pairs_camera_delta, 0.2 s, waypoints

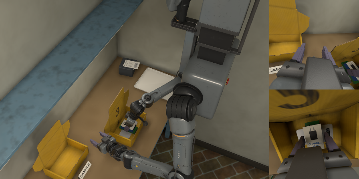R -37 229 1887, -25 57 78, 41 -67 62, 68. L -216 278 1687, -68 -27 68, 70 -52 49, 60. Base. Camera 1603, 2 -67 -74

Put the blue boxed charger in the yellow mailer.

R: position x=+2 y=-13 z=-11 rotation rx=+0.0 ry=+0.3 rz=+0.4 grip=+2 | L: position x=-1 y=+0 z=+0
